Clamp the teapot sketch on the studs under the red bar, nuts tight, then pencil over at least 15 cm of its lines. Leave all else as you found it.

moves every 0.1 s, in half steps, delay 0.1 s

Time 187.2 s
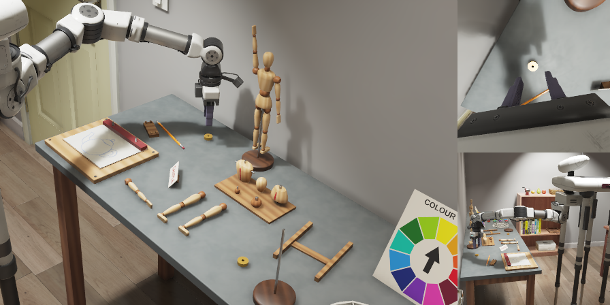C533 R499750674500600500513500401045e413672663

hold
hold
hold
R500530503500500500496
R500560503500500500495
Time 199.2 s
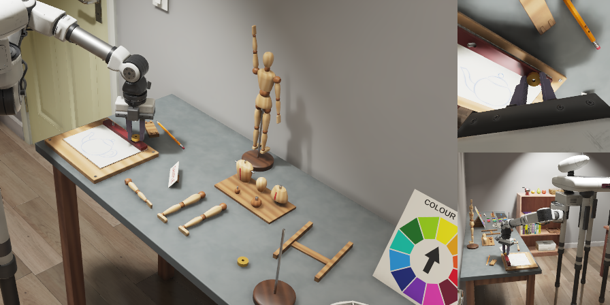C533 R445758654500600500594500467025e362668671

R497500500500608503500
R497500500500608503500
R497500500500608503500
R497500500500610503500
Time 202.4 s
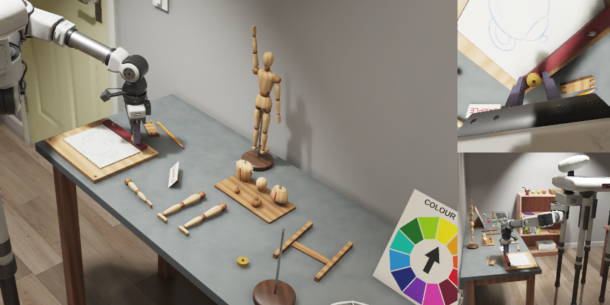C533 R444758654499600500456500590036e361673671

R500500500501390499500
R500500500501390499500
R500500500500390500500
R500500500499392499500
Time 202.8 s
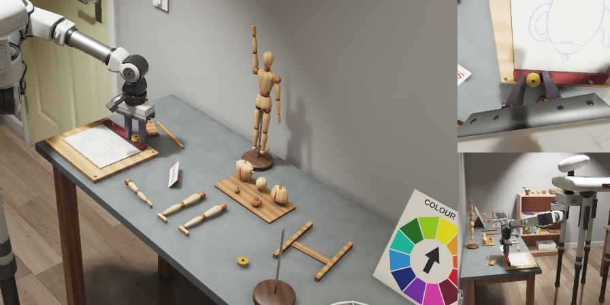C533 R444758654499600500402499522036e361673671

R500500500501392499500
R500500500501390499500
R500500500500390500500
R500500500499390499500
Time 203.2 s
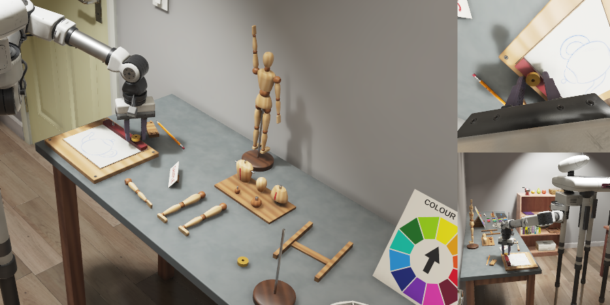C533 R444758654499600500411499455036e361672671

R500500500501392499500
R500500500501392499500
R500500500500390500500
R500500500500390500500
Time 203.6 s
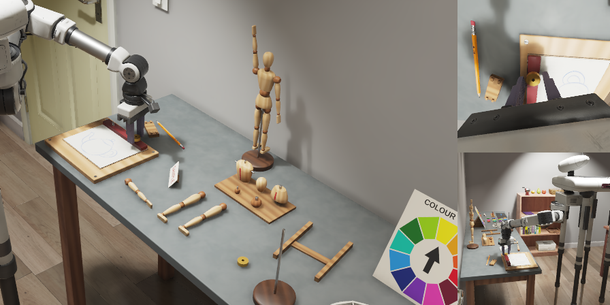C533 R444758654499600499479499402036e361671671

R500500500501390499500
R500500500501392499500
R500500500501392499500
R501500501500390500500
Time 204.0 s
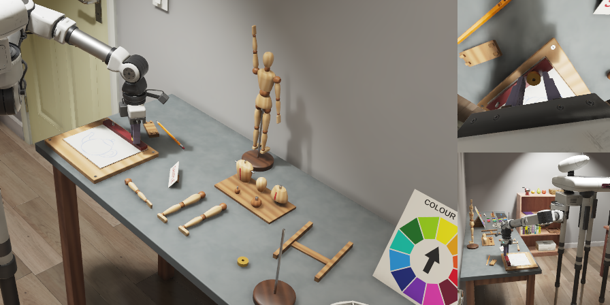C533 R444758654499600500554500416036e362670671

R500500500500390500500
R500500500501390499500
R501500499501392499500
R500500500501392499500
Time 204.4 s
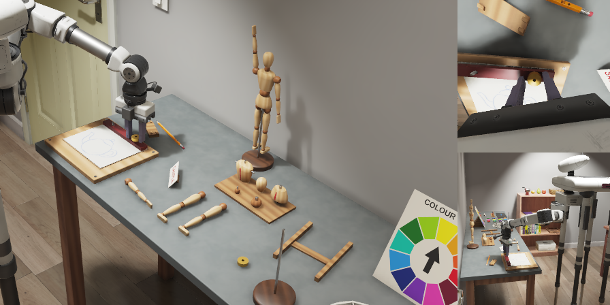C533 R444758654500600500595500470036e362669671

R500500500500390500500
R500500500500390500500
R500500500500390500500
R500500500501398499464
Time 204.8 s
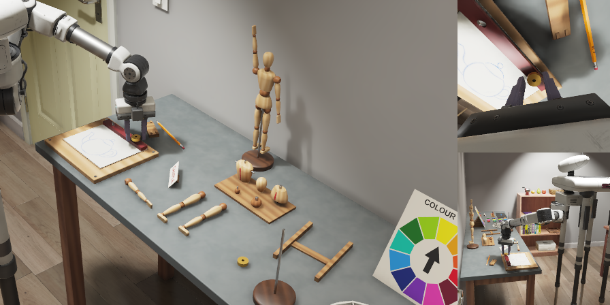C533 R444758654499600500589501547036e363667671

R500500500501430499500
R500500500500466500500
hold
R499500499500498500500
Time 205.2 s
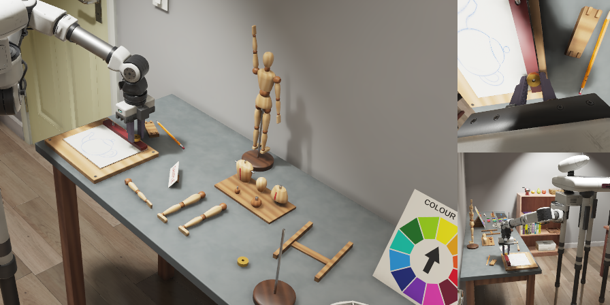C533 R444758654500600500568500573025e363667670

hold
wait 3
R499500499499544501500
R499500499499588501500
R499500499499608501500
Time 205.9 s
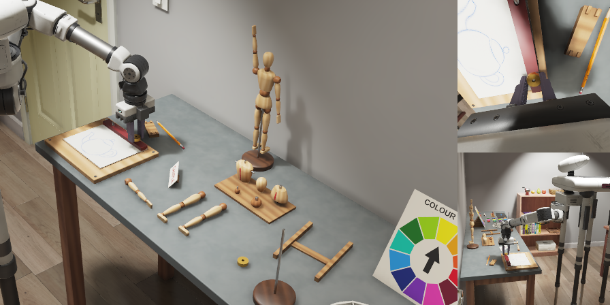C533 R444758654500600500582500558025e363667671

R497500500499610501500
R497500500499610501500
R497500500500610503500
R497500500500610503500
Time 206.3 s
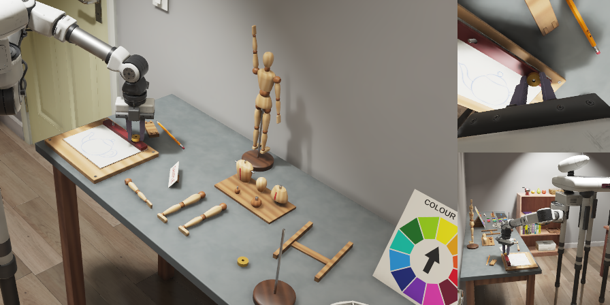C533 R445758654501600500599499483025e362668671

R497500500500610503500
R497500500500610503500
R497500500501610504500
R497500500501610504500e500512503
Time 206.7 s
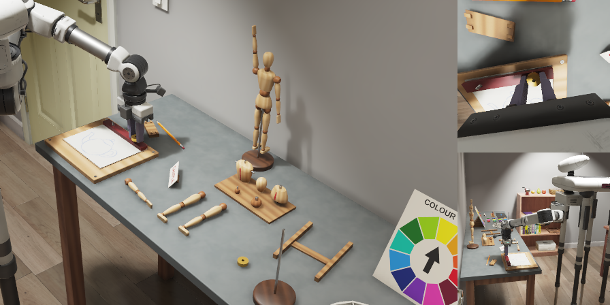C533 R445758654501600499558499418025e362669671

R497500500501610504500
R497500500501610504500
R497500500503610503500
R497500500503610503500
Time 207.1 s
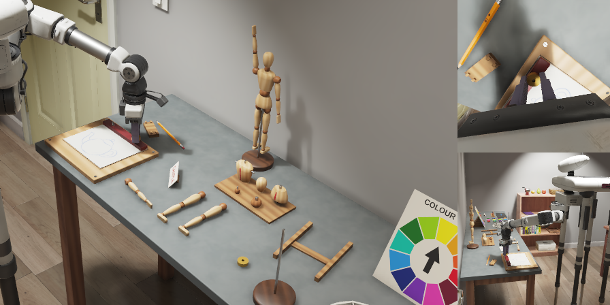C533 R445758654501600499482499402025e361671671

R497500500503610503500
R497500500503610503500
R497500500503610503500
R497500500503610503500
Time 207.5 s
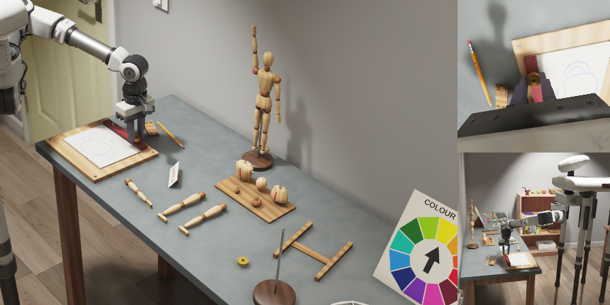C533 R445758654500600498418499443025e361672671

R499500501503610500500
R499500501503610500500
R499500501503612500500e503506500
R499500501503610500500
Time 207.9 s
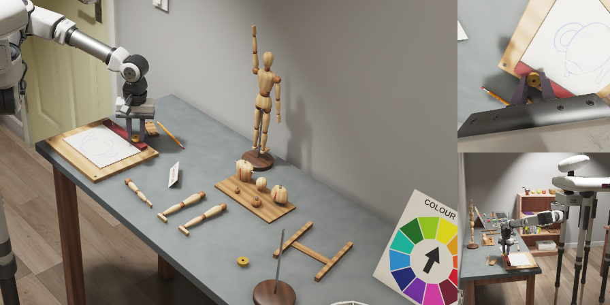C533 R445759654500600499402500518025e361672671

R499500501503610500500
R499500501503610500500
R499500501501610501500
R499500501501608501500
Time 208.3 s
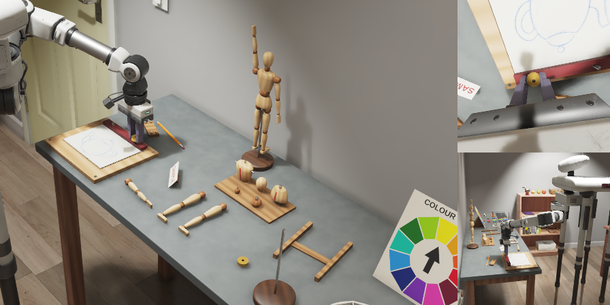C533 R444759654500600499444501583025e361673671

R499500501500602500511
R499500501500570500500e500506500
R499500501500534500500
hold
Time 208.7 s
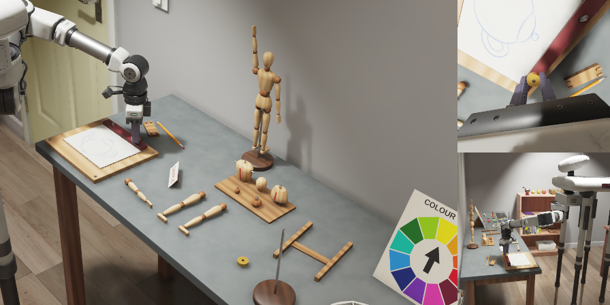C533 R444759654500600499501501600025e361673671

R500500500501502499500
hold
hold
R500500500
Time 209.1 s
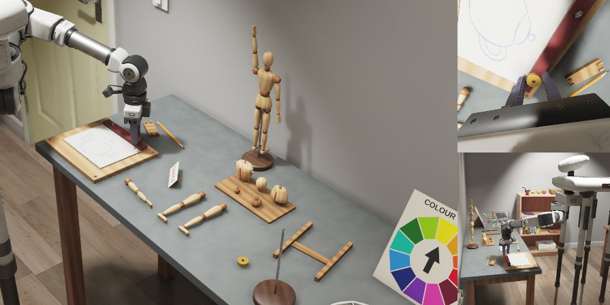C533 R444759654500600500504500600036e361673671

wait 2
R500500500500456500500
R500500500500412500500
R500500500500394500500
R500500500500392500500
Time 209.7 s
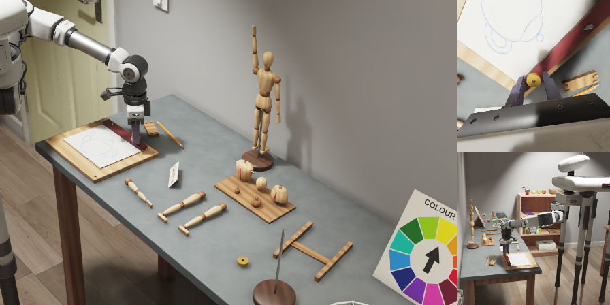C533 R444759654500600500465500594036e361673671

R500500500500392500500
R500500500500392500500
R500500500501392499500
R500500500501390499500
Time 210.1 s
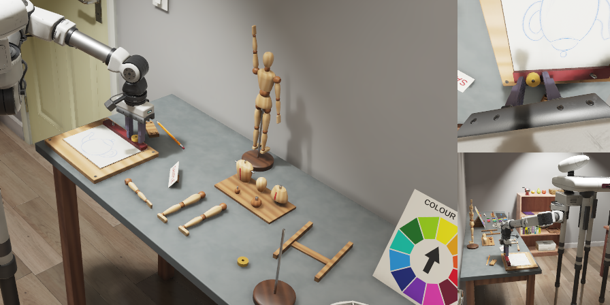C533 R444759654499600500409500542036e361672671

R501500499500390500500
R500500500500392500500
R500500500501392499500
R500500500501392499500
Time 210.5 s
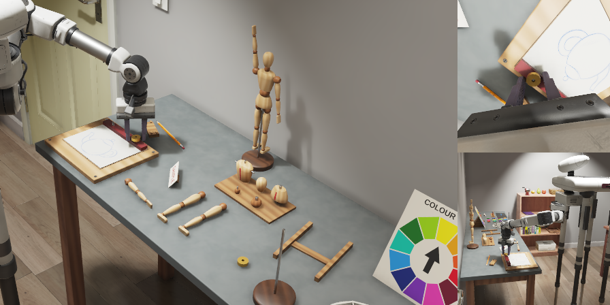C533 R444759654499600500406499465036e362671671

R500500500501392499500
R500500500499390499500
R500500500500390497500
R500500500501392499500
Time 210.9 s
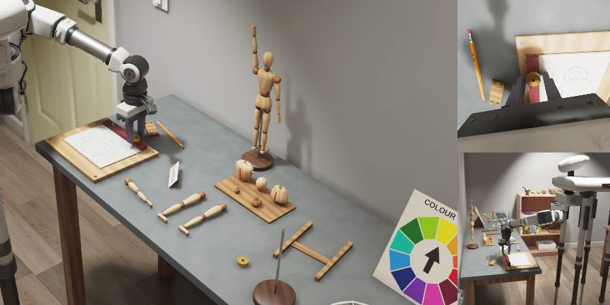C533 R444759654500600499459499409036e362671671

R500500500500392500500
R500500500500392500500
R500500500501392499500
R500500500501392499500
